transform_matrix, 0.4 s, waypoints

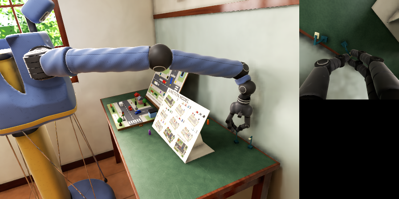R 971 -617 83, 0 16 -99, -55 83 13, 0, tips 0 -10 176, 15 12 179, -15 7 176. Base. Camera 198 -1272 702, 34 85 -39, 91 -41 -10
matrix: -0.838 -0.545 0.001 0.971 -0.538 0.828 0.157 -0.617 -0.086 0.131 -0.988 0.083; gripper: 0.000; thumb: 0.000 -0.010 0.176; index: 0.015 0.012 0.179; middle: -0.015 0.007 0.176
base: 0.000 0.000 0.000

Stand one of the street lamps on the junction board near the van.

matrix: -0.840 -0.543 -0.004 0.971 -0.537 0.829 0.157 -0.615 -0.081 0.134 -0.988 0.090; thumb: 0.000 -0.005 0.174; index: 0.015 0.004 0.176; middle: -0.015 0.005 0.176
